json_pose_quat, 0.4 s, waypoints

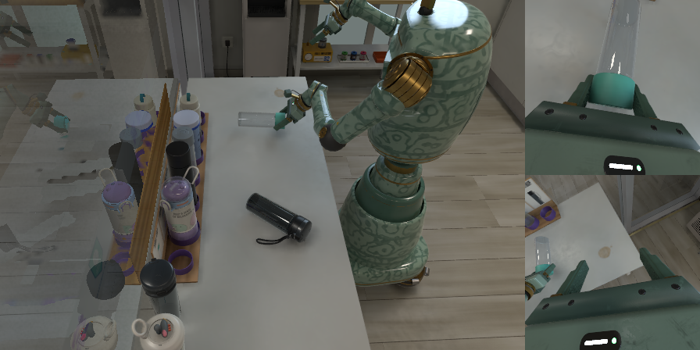R 479 -358 263, 69 13 -71, 17 -99 -1, 92. L 506 -1 49, 66 20 -72, 30 -96 0, 63. Base. Camera 91 1280 1074, 25 -67 -70, -93 -37 2
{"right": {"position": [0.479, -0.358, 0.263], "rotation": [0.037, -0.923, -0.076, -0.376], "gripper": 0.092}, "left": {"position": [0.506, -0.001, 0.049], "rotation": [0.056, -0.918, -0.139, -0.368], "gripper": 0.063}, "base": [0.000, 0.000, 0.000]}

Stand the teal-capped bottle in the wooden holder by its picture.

{"right": {"position": [0.479, -0.357, 0.263]}, "left": {"position": [0.513, 0.118, 0.119], "rotation": [0.055, -0.917, -0.142, -0.368], "gripper": 0.053}}
